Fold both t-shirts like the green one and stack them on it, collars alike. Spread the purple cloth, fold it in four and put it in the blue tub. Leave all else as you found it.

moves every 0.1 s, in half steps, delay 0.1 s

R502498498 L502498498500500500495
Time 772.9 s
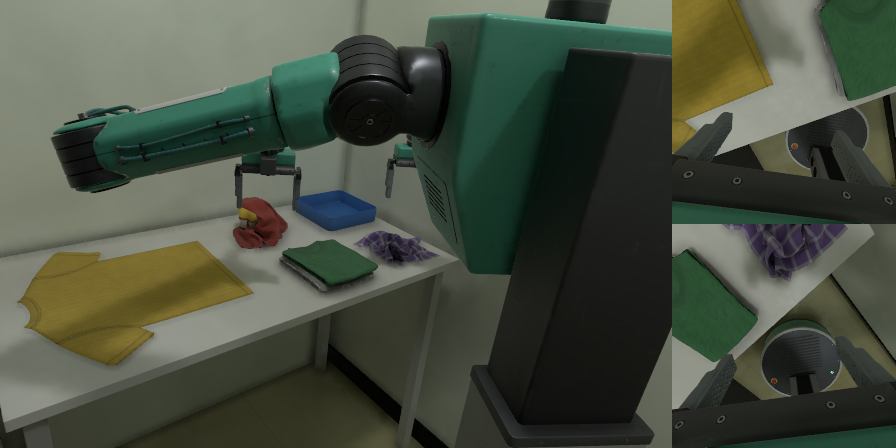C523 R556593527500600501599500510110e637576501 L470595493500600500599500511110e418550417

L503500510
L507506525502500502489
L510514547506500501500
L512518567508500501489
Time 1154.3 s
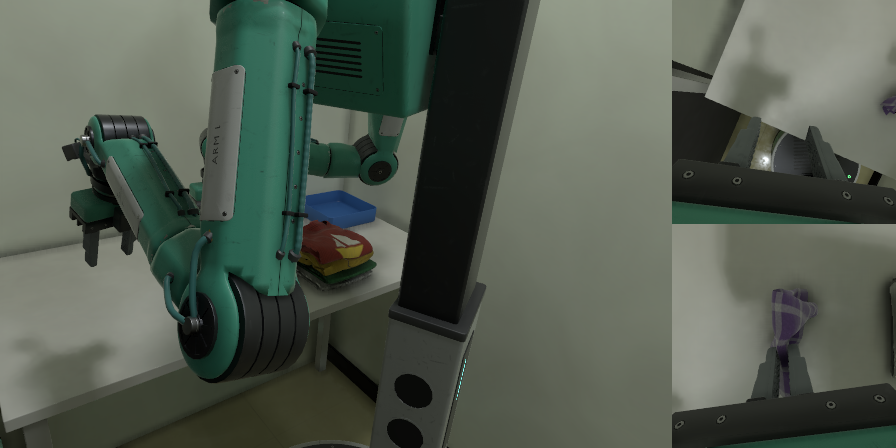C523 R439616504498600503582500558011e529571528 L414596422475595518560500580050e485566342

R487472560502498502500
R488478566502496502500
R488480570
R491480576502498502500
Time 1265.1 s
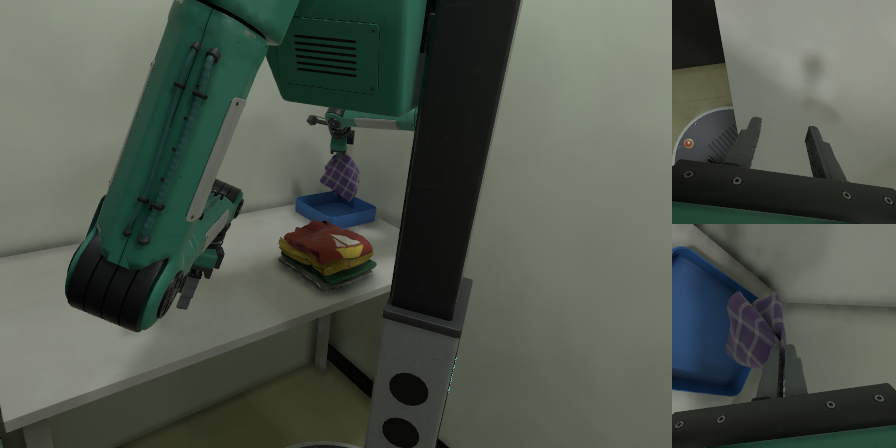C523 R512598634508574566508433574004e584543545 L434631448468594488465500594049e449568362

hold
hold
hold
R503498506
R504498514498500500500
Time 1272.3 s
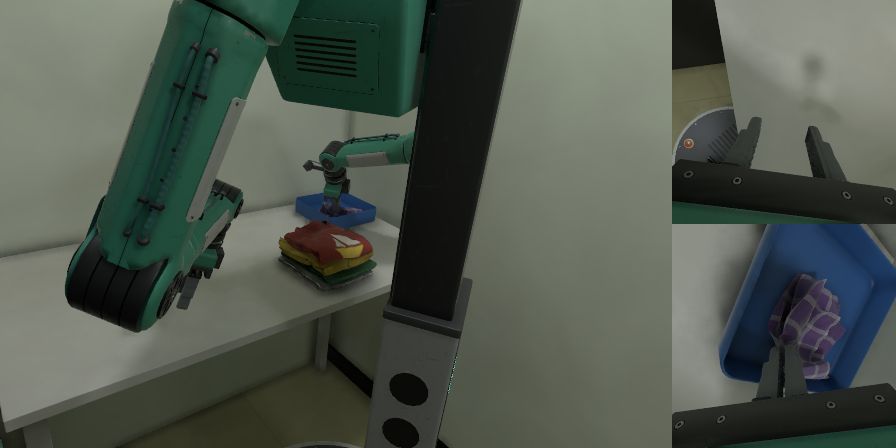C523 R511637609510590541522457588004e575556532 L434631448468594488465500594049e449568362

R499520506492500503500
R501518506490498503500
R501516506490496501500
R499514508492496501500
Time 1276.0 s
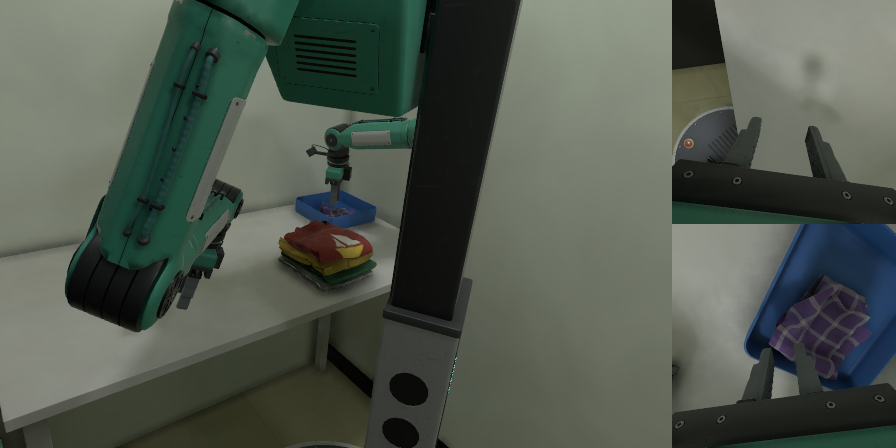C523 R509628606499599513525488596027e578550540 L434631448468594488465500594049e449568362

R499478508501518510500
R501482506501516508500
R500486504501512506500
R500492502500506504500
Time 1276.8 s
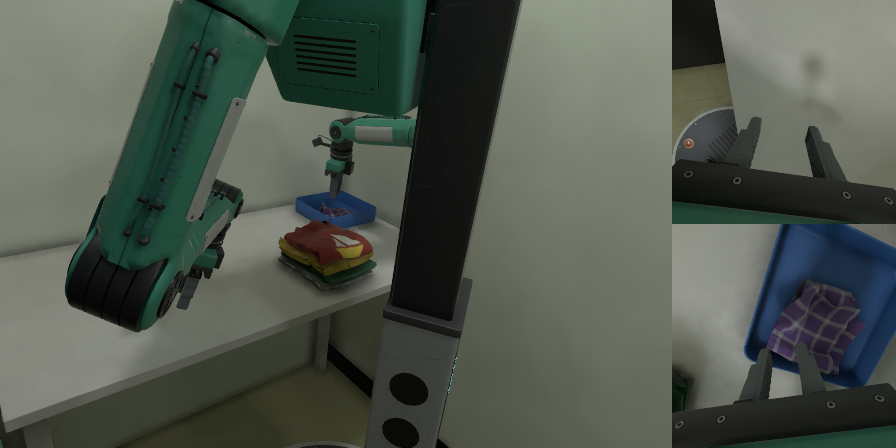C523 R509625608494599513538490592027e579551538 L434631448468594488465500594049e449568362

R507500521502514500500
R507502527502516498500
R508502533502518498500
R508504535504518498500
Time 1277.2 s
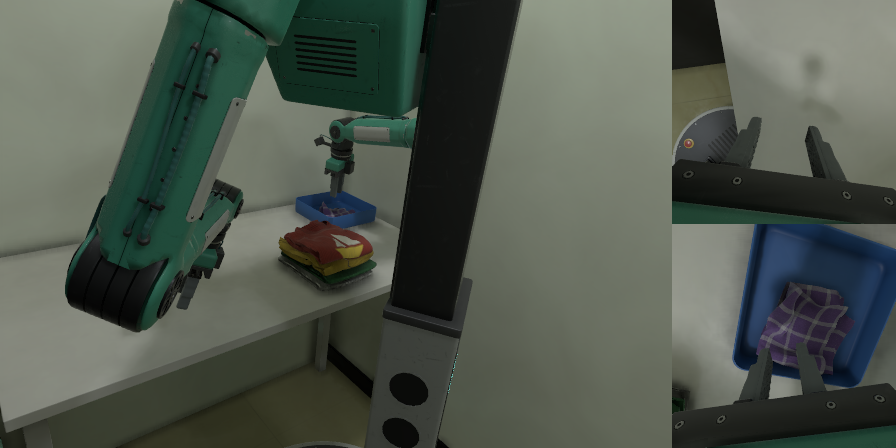C523 R510625613497599515548489587027e576552539 L434631448468594488465500594049e449568362

R508508533504518500500
R506510532504518500500
R506510532504518498500
R504510532502520498500
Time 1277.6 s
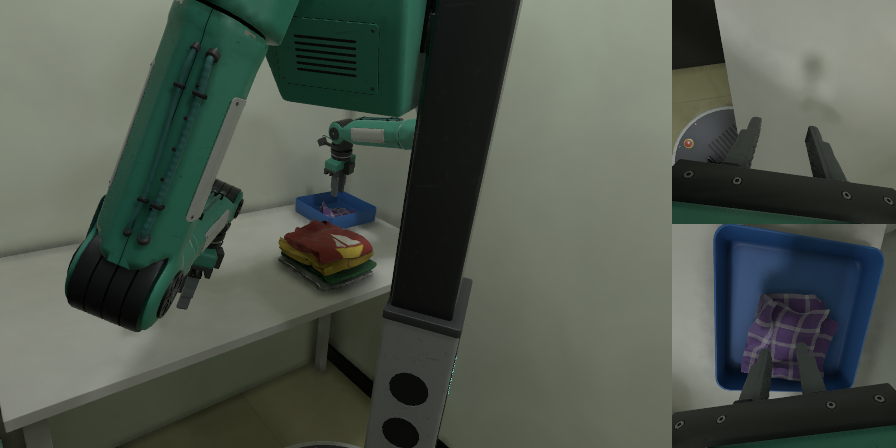C523 R511628621500599517559487580027e571554541 L434631448468594488465500594049e449568362

R504514532501520496500
R504518532501520496500
R503522528501518496500
R501526524501516496500
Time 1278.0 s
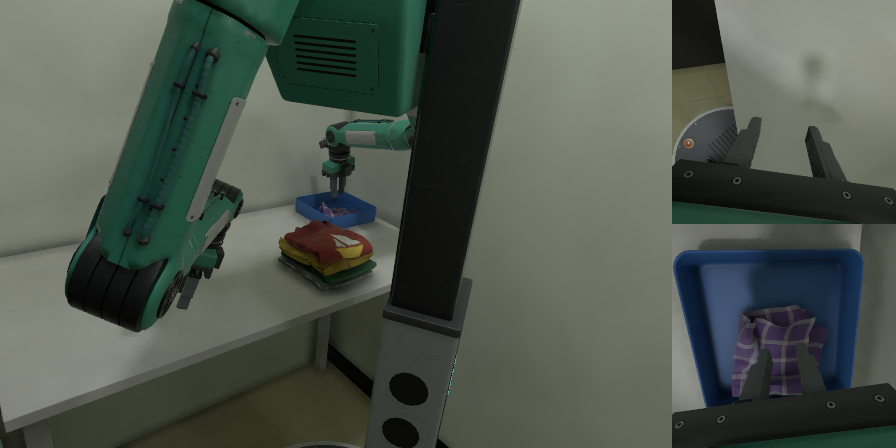C523 R512632629505598517570484570027e564555545 L434631448468594488465500594049e449568362

R500528516500512496500
R499528510500510496500
R497532504500506498500
R492534497498504498500
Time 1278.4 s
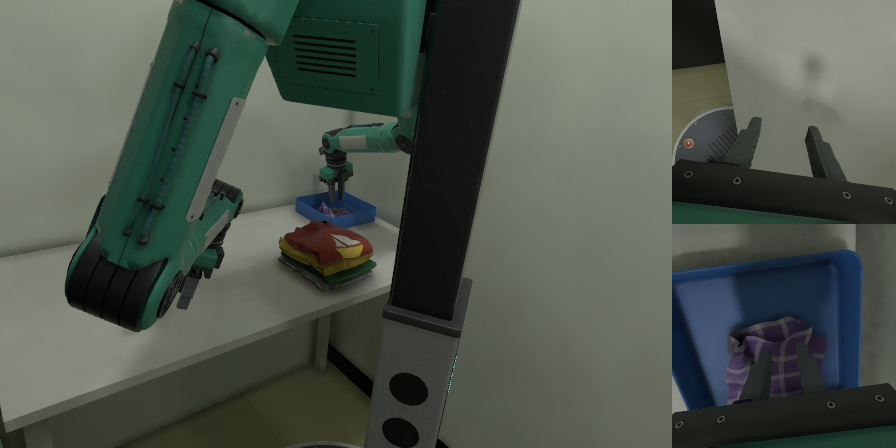C523 R511638632509598516575482563027e557557548 L434631448468594488465500594049e449568362

R489526491
R484514486
R477506481
R471502473
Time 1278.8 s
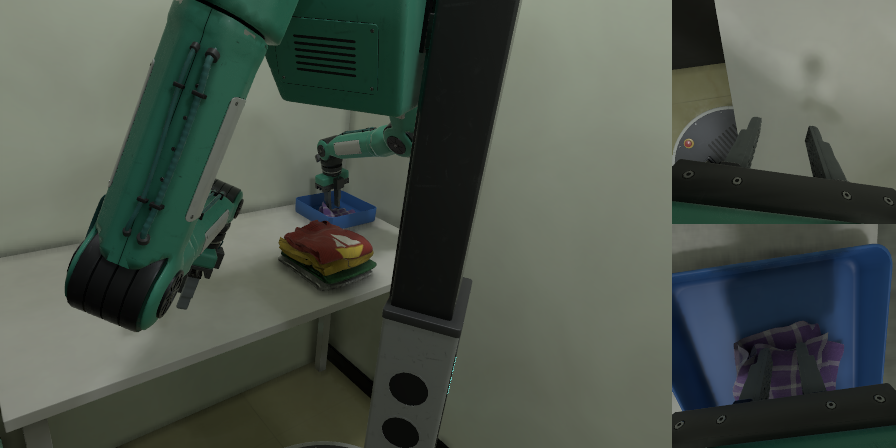C523 R508644631510598515576483563027e552558549 L434631448468594488465500594049e449568362

R468500470498500502500
R468500470497500504500
R473496475495500507500
R479490480495500509500
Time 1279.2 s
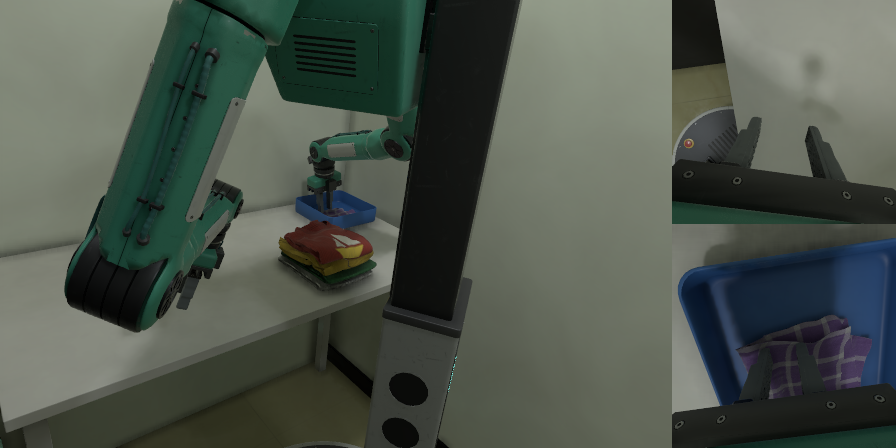C523 R501645625508599513576485563027e550560546 L434631448468594488465500594049e449568362

R488478483497500508500
R496464486499498506500
R498458486501498506500
R498460486502500504500
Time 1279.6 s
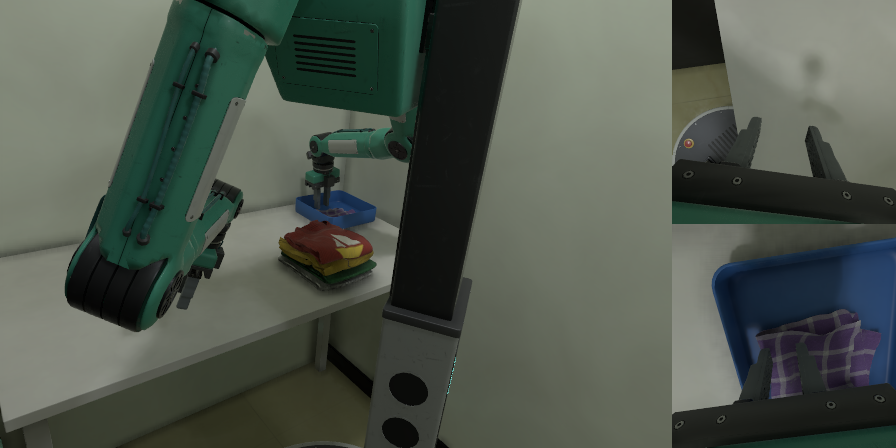C523 R499639622503599511576491564027e552561544 L434631448468594488465500594049e449568362

R498464486502500504500
R496464486504498503500
R496466486504498503500
R498468486504498503500
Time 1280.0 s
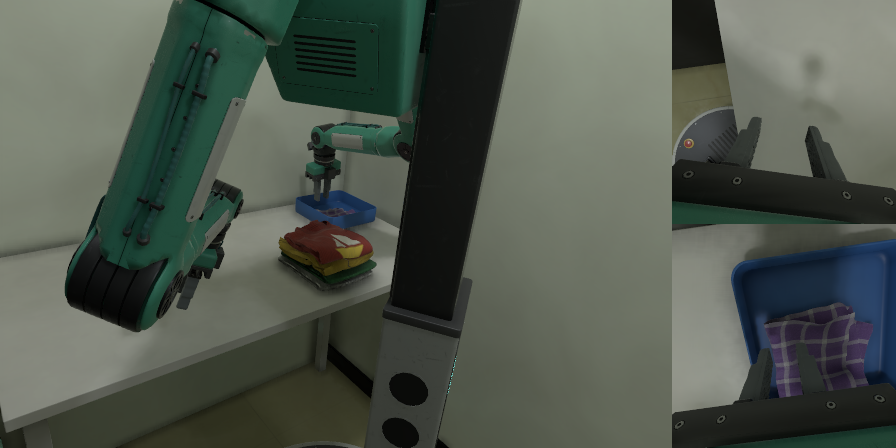C523 R498632619500599514576491564027e557560542 L434631448468594488465500594049e449568362

R499474488
R499482490502500502500
R499490494
hold
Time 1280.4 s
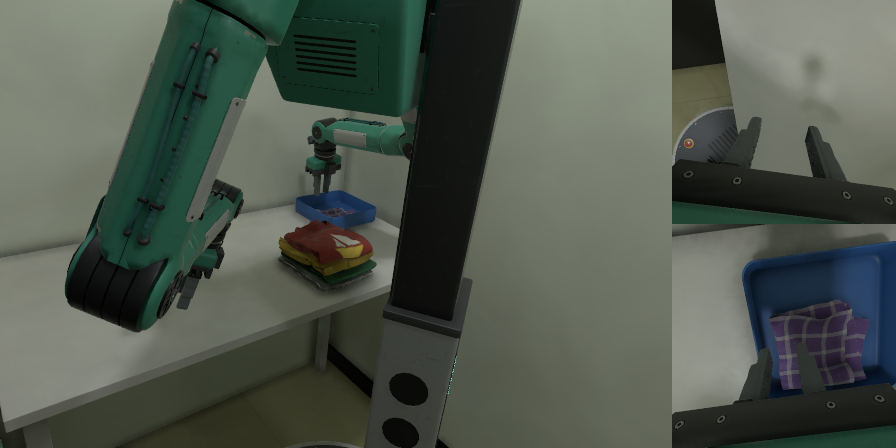C523 R498627617498599516576491564027e561560540 L434631448468594488465500594049e449568362

hold
R505498505
R512498513498500500494
R517500520
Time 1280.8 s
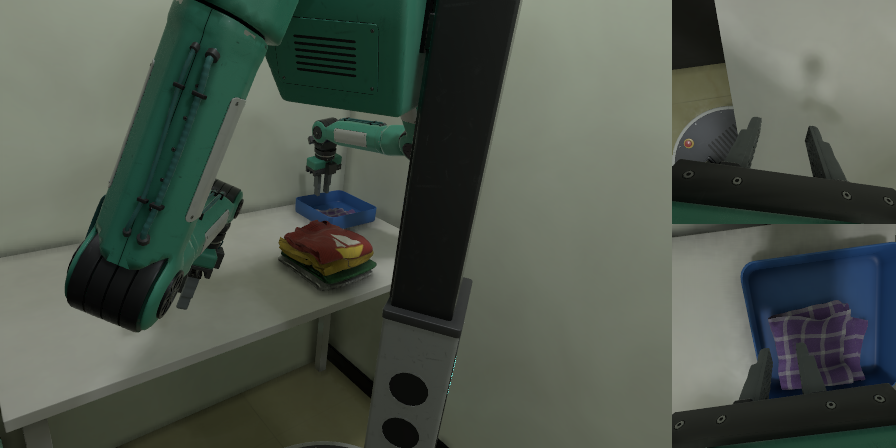C523 R498627618498599516576491564027e561560540 L434631448468594488465500594049e449568362

R521502526498500498495
R524506529496500499500
R524508529496502499495
R522510528496502499500
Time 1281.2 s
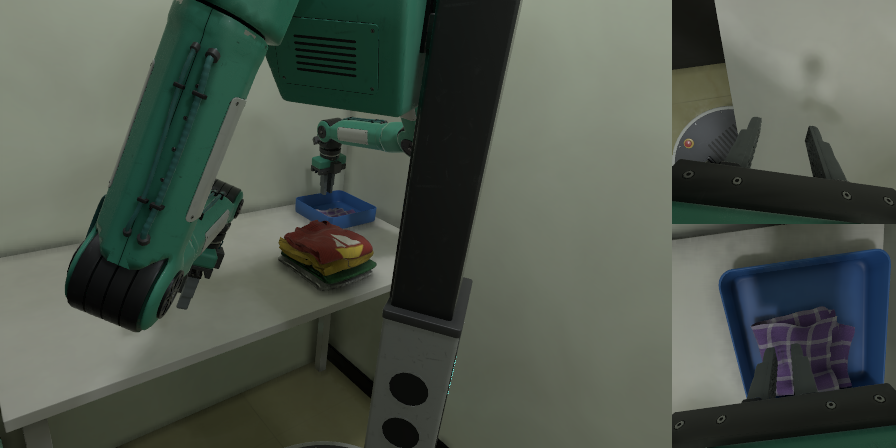C523 R503629624499599513576493565011e560558544 L434631448468594488465500594049e449568362

R519512526496500500497
R519516526496500500500
R519520526496502499494
R519526524494502499500
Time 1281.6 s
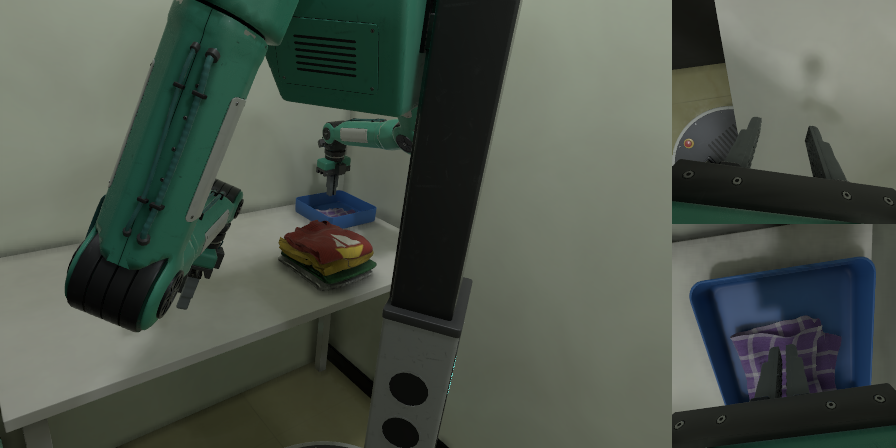C523 R507632631499600510577494564000e557556548 L434631448468594488465500594049e449568362

R517530520494502499500
R512530515496502499500
R509532507496502500500
R506532503496502500500
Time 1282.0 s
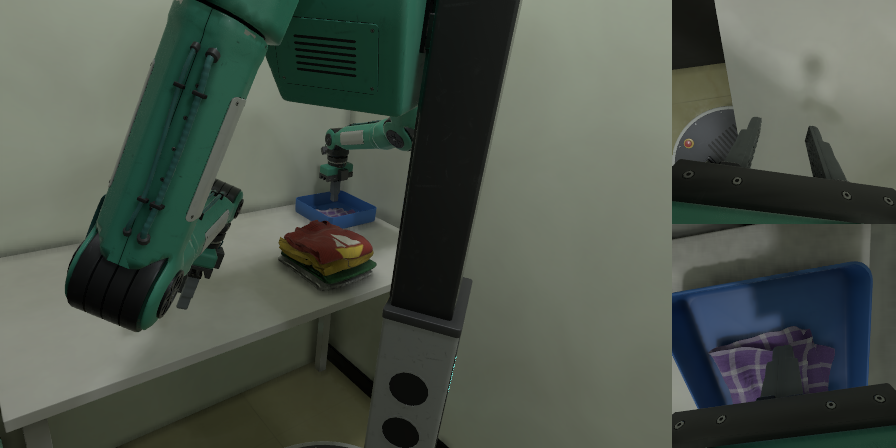C523 R510641635500600504578497563000e550555554 L434631448468594488465500594049e449568362

R504532501496502499500
R502526500496502499500
R502518498
R502508498
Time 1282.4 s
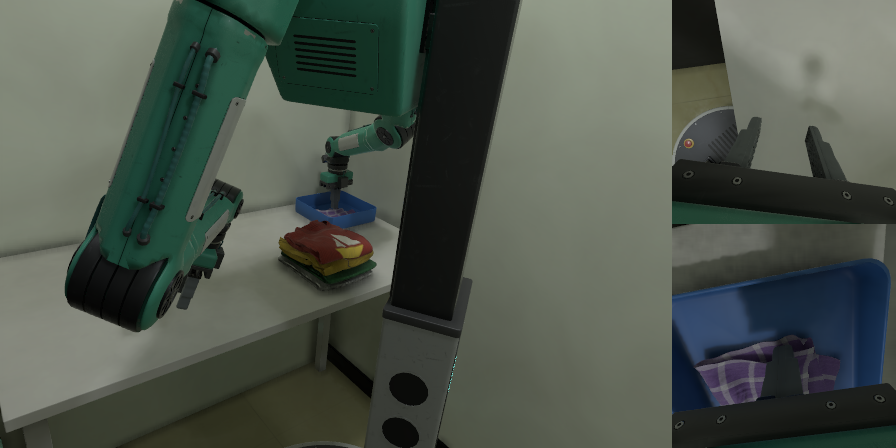C523 R510646636501600501578499562000e545555556 L434631448468594488465500594049e449568362

R501500496500500500500
hold
hold
hold
hold
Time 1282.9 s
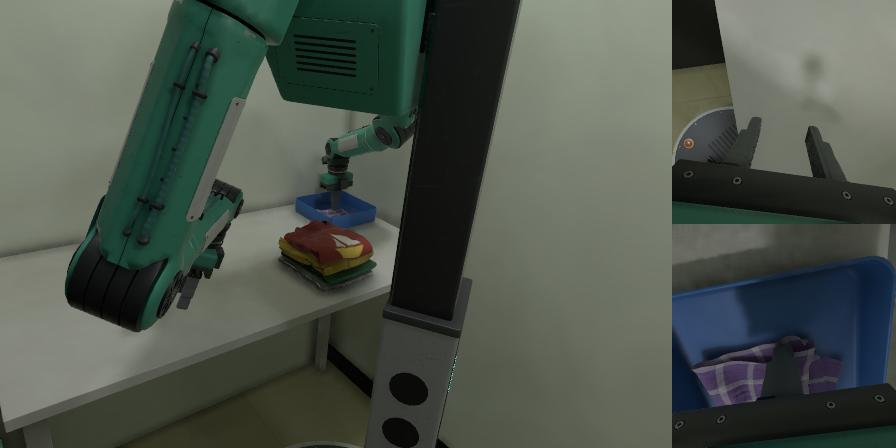C523 R510647636501600501578499562000e545555556 L434631448468594488465500594049e449568362

R502498498
R502500498
hold
R500500498
R500500498
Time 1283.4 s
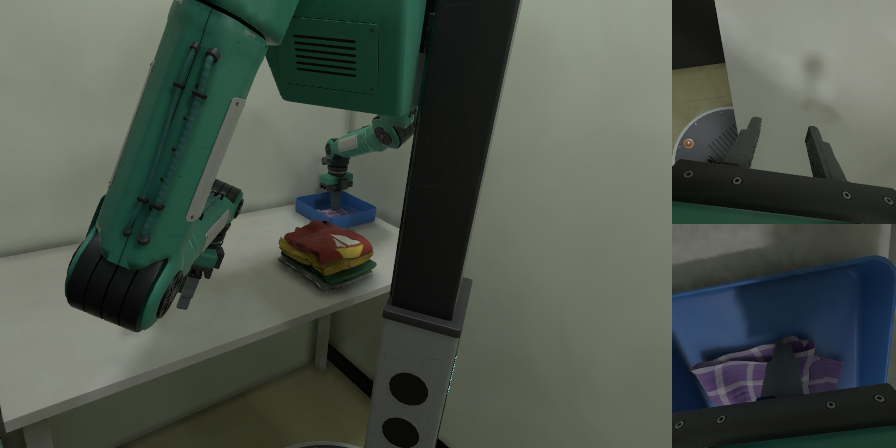C523 R510648636501600501578499562000e544555557 L434631448468594488465500594049e449568362

R502500498
R502500498
R502500498
R500500498
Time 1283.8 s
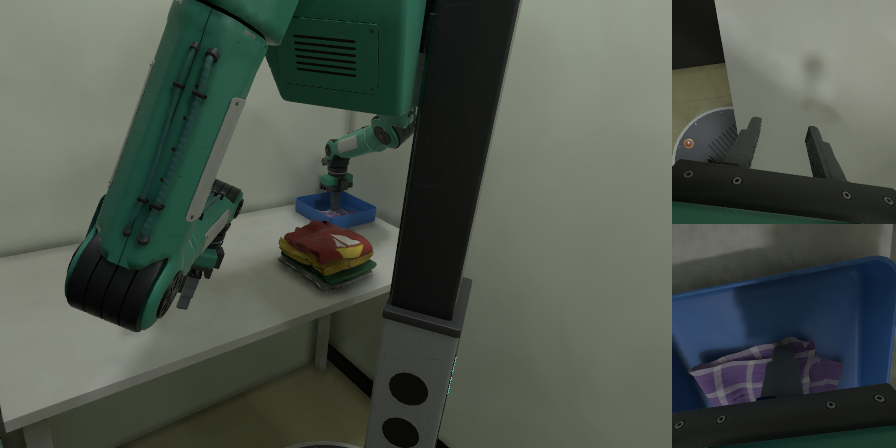C523 R510648636501600501578499562000e544555557 L434631448468594488465500594049e449568362

R502500498
R506500499
R510498503
R510498503
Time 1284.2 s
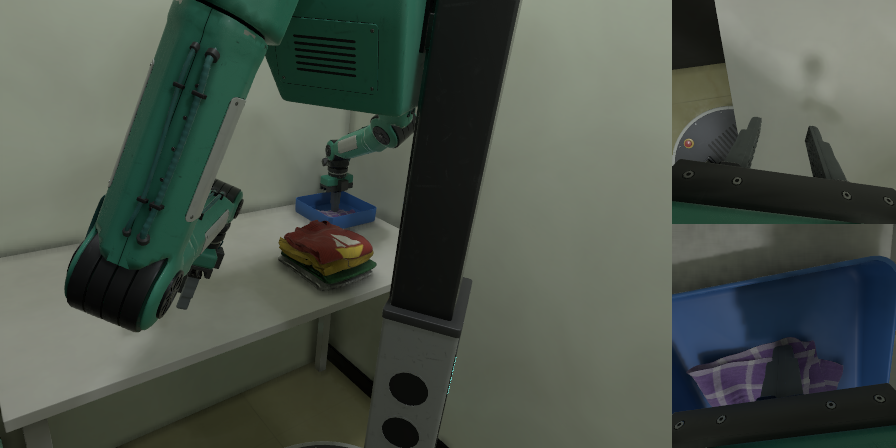C523 R511649636501600501578499562000e543554557 L434631448468594488465500594049e449568362

R510500503
R511500505
R513498504
R513498504
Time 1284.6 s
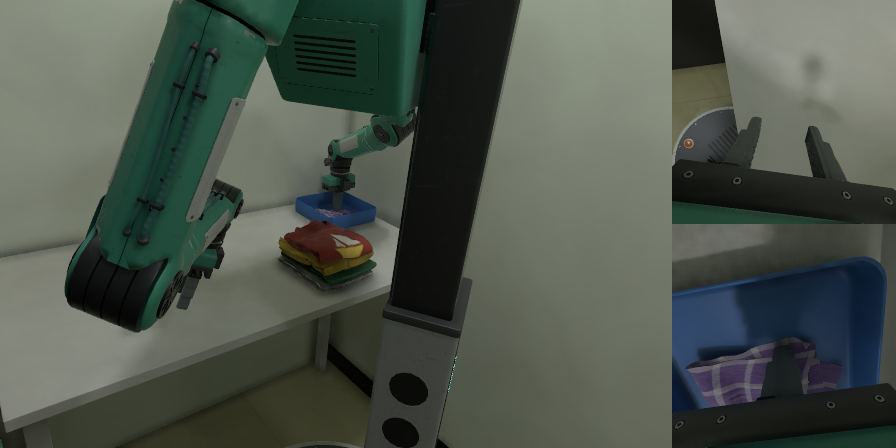C523 R513649637501600501578499562000e543554558 L434631448468594488465500594049e449568362

R510500503
R510500503
R510500503
R510500503
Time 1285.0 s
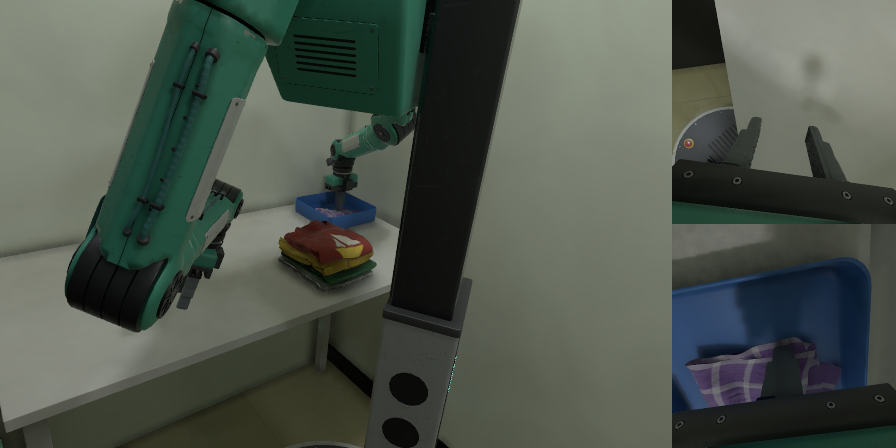C523 R515649639501600501578499562000e544553559 L434631448468594488465500594049e449568362

R510500503
hold
hold
hold
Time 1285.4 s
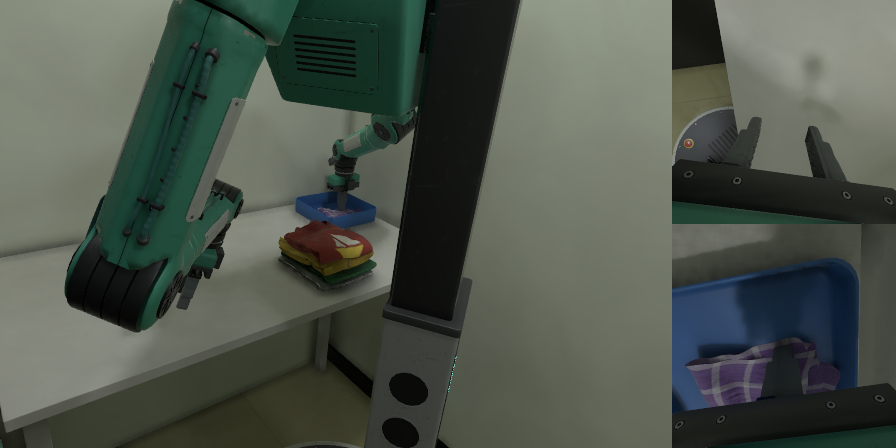C523 R516649639501600501578499562000e544553559 L434631448468594488465500594049e449568362

hold
R502484498
R502468498
R500450496502500500500
R497436494504500500511
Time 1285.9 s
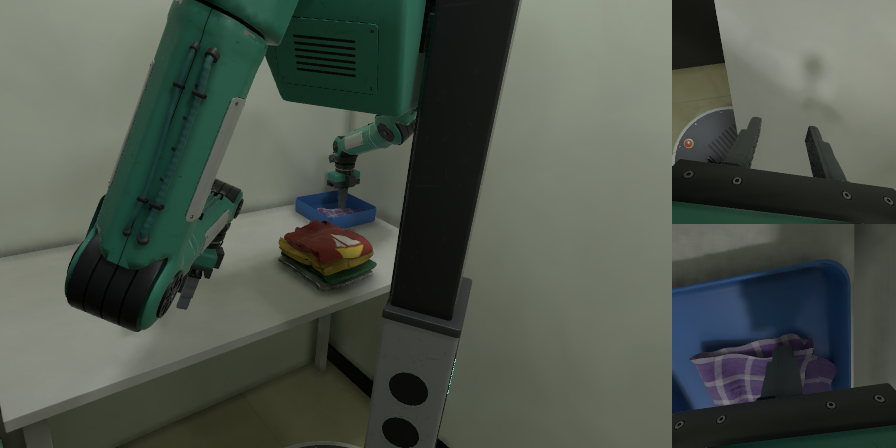C523 R517645639501600501578498562000e546553559 L434631448468594488465500594049e449568362

R495428489508500501500
R490424485513500504518
R485432478513500504500
R481440474511500507507
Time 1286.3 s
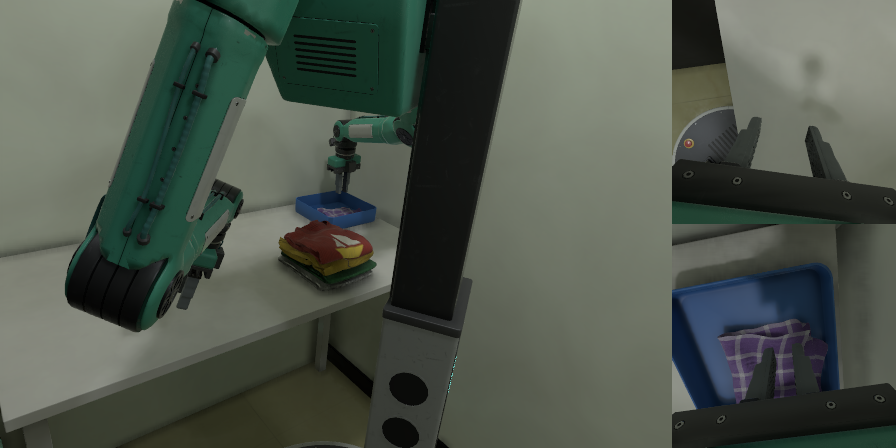C523 R514628636499600510578495562019e560553552 L434631448468594488465500594049e449568362

R474448465507500507500
R465452458505500507506
R456456451505500507500
R451458446503500508505
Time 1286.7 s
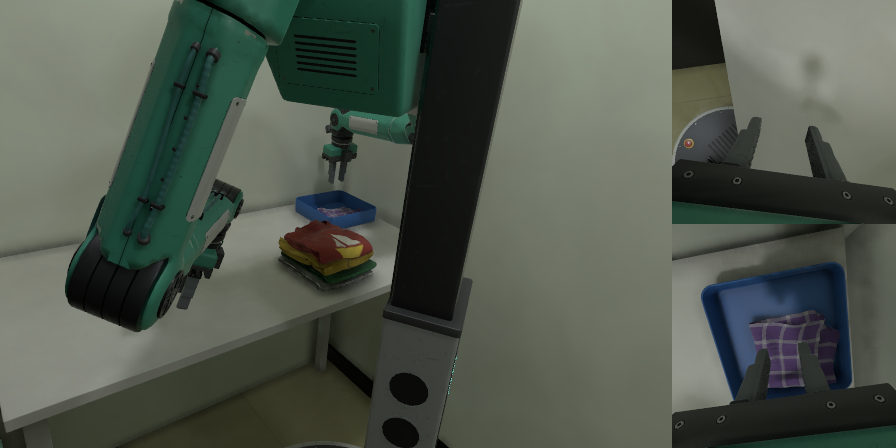C523 R507618628494599515579496561032e566555545 L434631448468594488465500594049e449568362

R446464442503500508500
R445468442503498508504
R445474444501498508500
R445476448501500508504
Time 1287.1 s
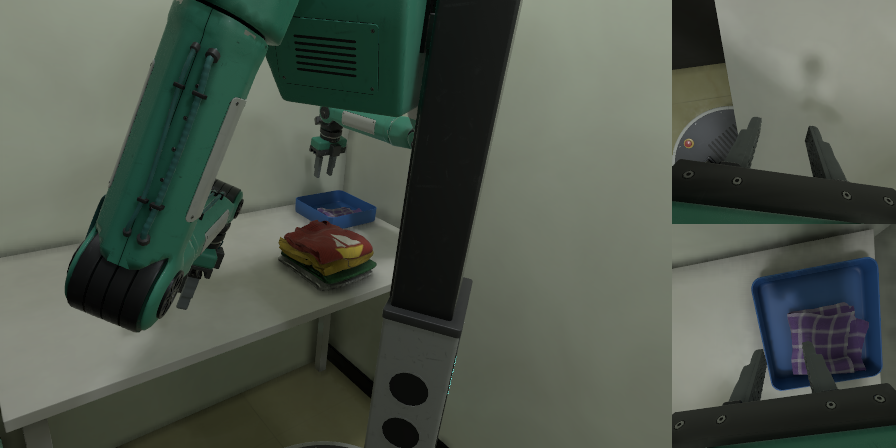C523 R497611618489598516578498562041e566557540 L434631448468594488465500594049e449568362

R447480448501500506500
R447482450500498504504
R447482450501498506500
R445482450501500506503
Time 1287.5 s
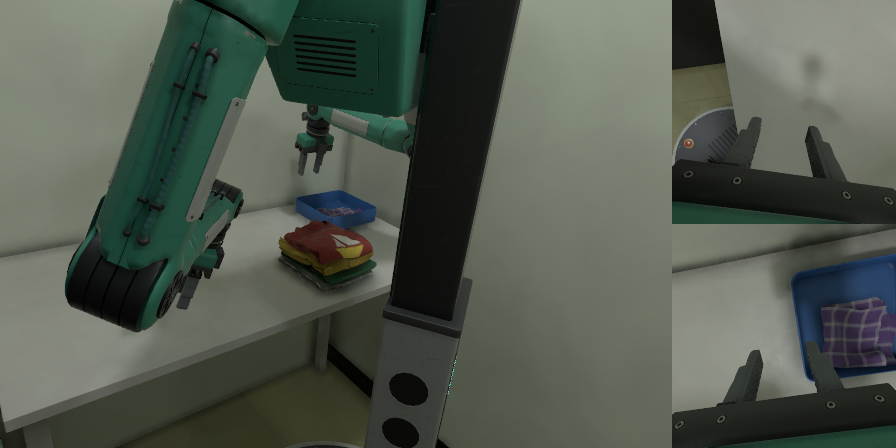C523 R483607606484597517578502562049e562561535 L434631448468594488465500594049e449568362

R445484448501500506500
R445484448500498504503
R443486449499498504500
R443486449499500506500
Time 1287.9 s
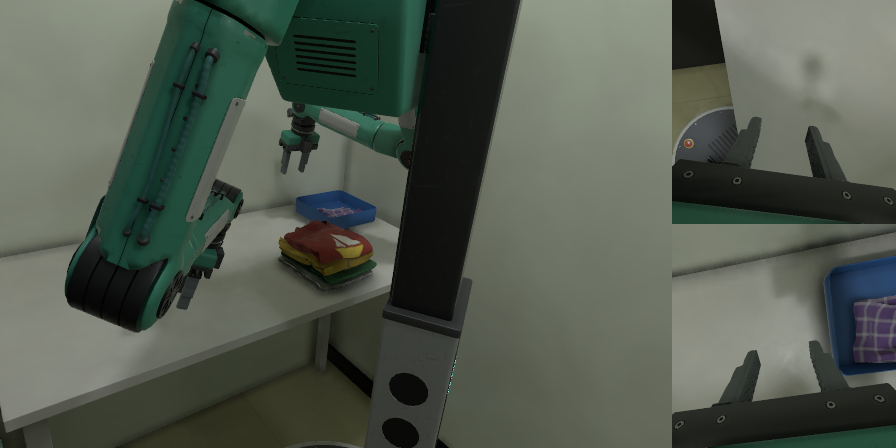C523 R473604596482597517578504563055e559564532 L434631448468594488465500594049e449568362

R443488449
R443490447500498504504
R441490447500498504500
R441492449499498504500
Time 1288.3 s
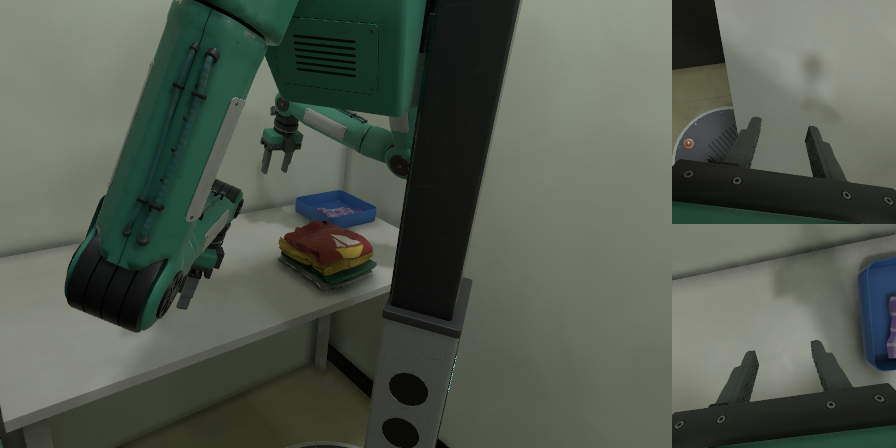C523 R458602584478596517577507563059e550568528 L434631448468594488465500594049e449568362

R444494453499498504500
R448494454499500504500
R457496463498500502500
R468496472
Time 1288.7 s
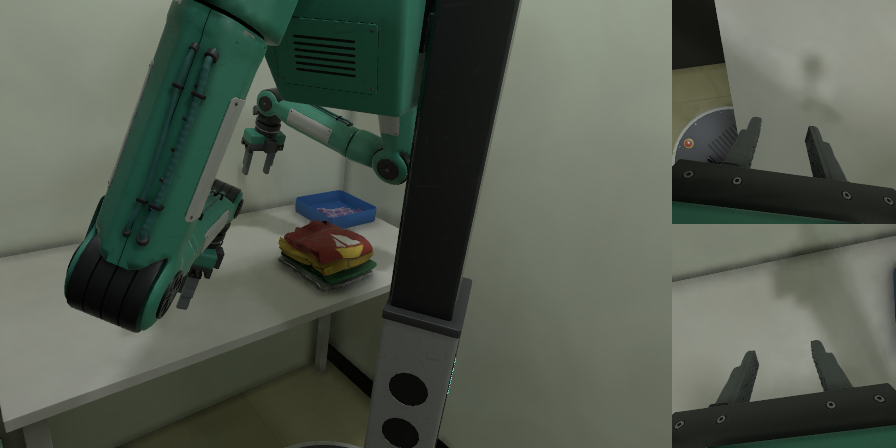C523 R448601575476596516577509564059e544570526 L434631448468594488465500594049e449568362

R484498486e483506490
R497498494500500502500
hold
hold
